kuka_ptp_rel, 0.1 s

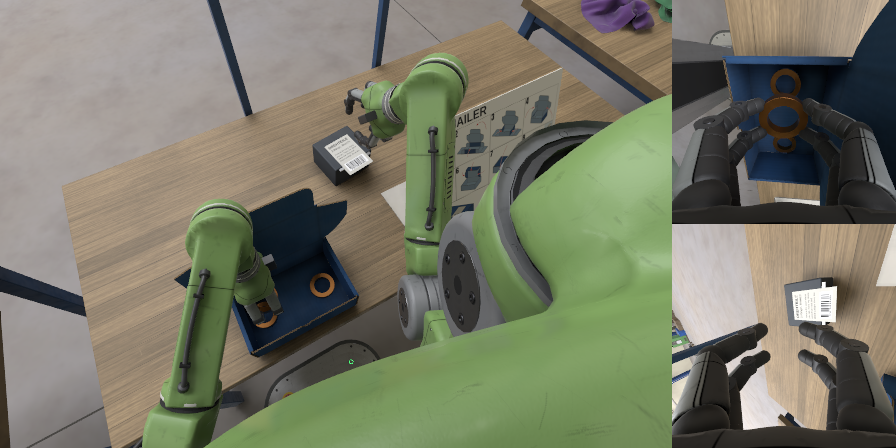R joints 25 -33 72 95 56 -118 -158, 502 -321 1052, 64 0 -76, -76 1 -64, 34, tips 18 -25 146, 18 25 147, -18 25 147, -18 -25 146. L joints -38 -50 89 72 66 -152 -80, 303 16 917, -7 1 -100, 100 -3 -7, 39, tips 19 27 146, 18 -29 146, -18 -28 146, -18 27 146. Torso joints 726. Base. Camera 88 -32 1553, 40 -22 -89, -48 -88 0

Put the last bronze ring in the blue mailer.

R: GRIP(34.1)
L: PTP_REL {A1 -1.82, A2 2.51, A3 -4.64, A4 1.44, A5 -3.48, A6 4.75, A7 -1.69}
L: GRIP(24.7)
